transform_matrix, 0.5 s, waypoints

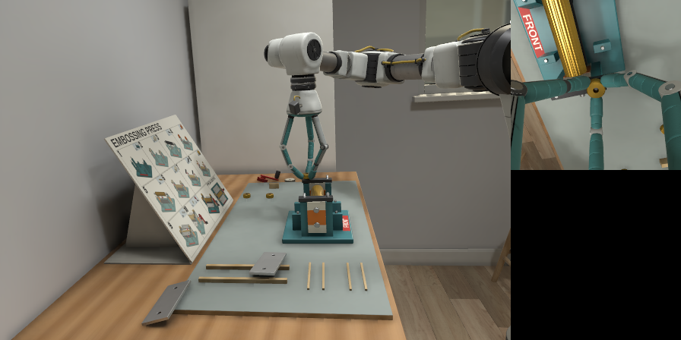R 426 -309 121, 0 0 -100, 61 -79 0, 15, tips 0 -14 198, 13 6 199, -12 8 199. Base. Camera 556 721 379, -1 -97 -23, -100 2 -6
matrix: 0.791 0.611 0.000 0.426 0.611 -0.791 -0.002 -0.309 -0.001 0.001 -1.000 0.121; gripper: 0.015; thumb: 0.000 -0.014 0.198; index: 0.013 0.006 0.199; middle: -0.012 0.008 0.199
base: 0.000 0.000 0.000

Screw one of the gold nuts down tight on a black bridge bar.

matrix: 0.750 -0.661 0.002 0.425 -0.661 -0.750 0.000 -0.310 0.001 -0.001 -1.000 0.121; gripper: 0.001; thumb: 0.000 -0.001 0.194; index: -0.007 -0.001 0.192; middle: 0.003 -0.003 0.192
